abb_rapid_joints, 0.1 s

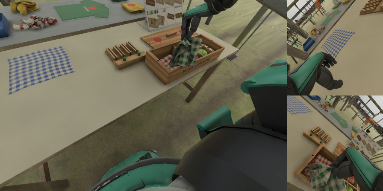R joints 95 103 -75 112 92 -64 5, 439 -464 213, 1 0 -100, 100 9 1, 0, tips 13 36 125, 21 49 125, 3 49 125, -12 47 122, -27 48 109. L joints 73 76 -63 110 76 -59 16, 526 304 129, -1 0 -100, -95 31 1, 56, tips 15 -11 125, 21 -83 126, 4 -82 126, -12 -83 122, -28 -85 109. Torso joints 235. Base. Head -31 49. Camera 123 -41 455, 46 -34 -82, -52 -85 7
T_ROB_R: MoveAbsJ [94.7,102.6,-74.7,111.6,92.0,-63.9,4.9], vmax, fine, tool0;
T_ROB_R: g_MoveTo 0.0;
T_ROB_R: Set_thumb [13.4,36.5,125.0];
T_ROB_R: Set_index [21.4,48.8,125.0];
T_ROB_R: Set_middle [3.1,48.5,125.1];
T_ROB_R: Set_ring [-12.4,46.6,122.0];
T_ROB_R: Set_little [-27.2,48.4,109.3];
T_ROB_L: MoveAbsJ [72.5,76.3,-63.1,109.7,76.1,-58.7,16.1], vmax, fine, tool0;
T_ROB_L: g_MoveTo 56.1;
T_ROB_L: Set_thumb [14.7,-11.4,124.7];
T_ROB_L: Set_index [20.9,-82.6,125.6];
T_ROB_L: Set_middle [4.3,-82.4,125.7];
T_ROB_L: Set_ring [-12.3,-83.2,121.8];
T_ROB_L: Set_little [-27.8,-85.2,109.4];
Set_torso [234.5];
Set_base [0.0,0.0,0.0];
Set_head [-31.4,48.6];

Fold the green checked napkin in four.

T_ROB_R: MoveAbsJ [96.1,98.6,-71.8,108.5,95.8,-68.1,-0.5], vmax, fine, tool0;
T_ROB_R: Set_thumb [16.7,58.5,117.0];
T_ROB_R: Set_index [20.0,39.8,121.1];
T_ROB_R: Set_middle [4.7,44.6,122.7];
T_ROB_R: Set_ring [-12.4,46.5,121.9];
T_ROB_R: Set_little [-27.1,48.4,109.3];
T_ROB_L: g_MoveTo 56.3;
T_ROB_L: Set_thumb [14.8,-11.6,124.7];
T_ROB_L: Set_index [20.7,-82.4,125.6];
T_ROB_L: Set_middle [4.3,-82.1,125.7];
T_ROB_L: Set_ring [-12.7,-84.0,121.8];
T_ROB_L: Set_little [-27.0,-85.0,109.4];
Set_base [0.0,-0.1,0.0];
